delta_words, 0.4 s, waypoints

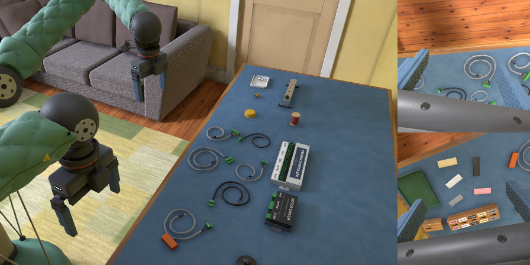R -199 506 417, 0 100 0, 48 0 87, 110. L -145 534 909, 0 100 0, 66 0 75, 92. Camera 809, 1 61 79, 100 -1 0

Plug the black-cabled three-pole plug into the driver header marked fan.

R left 1 near 1 tipaway 0 L right 55 down 54 near 61 cw 18 close 21
